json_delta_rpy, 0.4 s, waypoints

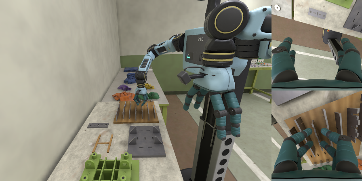R 346 -278 128, 1 -1 -100, 85 -52 2, 19, tips 19 -18 131, 19 17 131, -19 17 131, -19 -17 131. L 343 381 392, 0 0 -100, 0 -100 0, 112, tips 19 66 131, 19 -66 131, -19 -66 131, -19 66 131. Base. Camera 587 637 583, -20 -92 -35, -97 23 -3

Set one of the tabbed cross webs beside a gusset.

{"right": {"position": {"x": -19.6, "y": -44.9, "z": -48.4}, "rotation": {"roll": 0.4, "pitch": 0.8, "yaw": 17.2}, "index": {"index_x": 0.0, "index_y": -0.3, "index_z": -0.1}, "middle": {"middle_x": 0.0, "middle_y": 0.3, "middle_z": 0.1}, "ring": {"ring_x": 0.0, "ring_y": 0.3, "ring_z": 0.2}}, "left": {"position": {"x": 0.0, "y": 0.1, "z": 0.0}, "rotation": {"roll": 0.0, "pitch": -0.1, "yaw": 0.0}}, "base": {"forward": 0.0, "left": 0.2, "turn_left": 0.0}}
